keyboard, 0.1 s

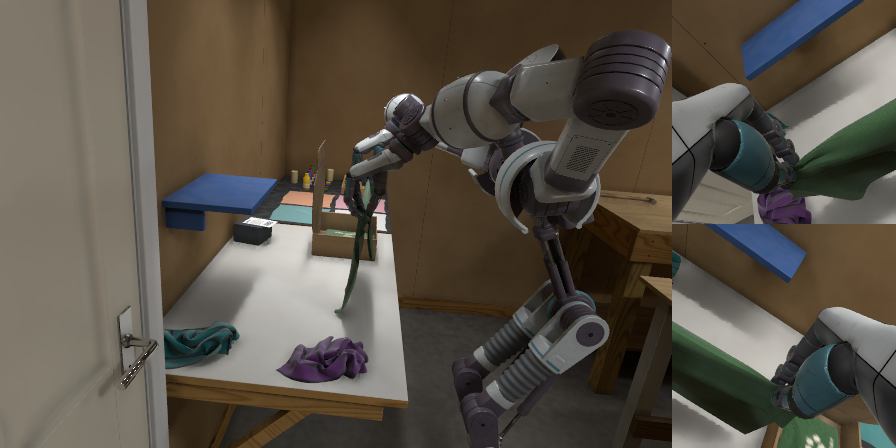R 123 341 1493, 0 100 -1, -100 0 7, 0, tips 21 47 154, 31 64 155, 7 62 154. L 95 342 1139, -1 100 0, 100 1 -7, 0, tips 20 -47 154, 33 -61 154, 6 -65 155. Base. Camera 1509, 2 32 95, 100 -7 0

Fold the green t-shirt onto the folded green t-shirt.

R> d3 r7 L> d3 r7 s1
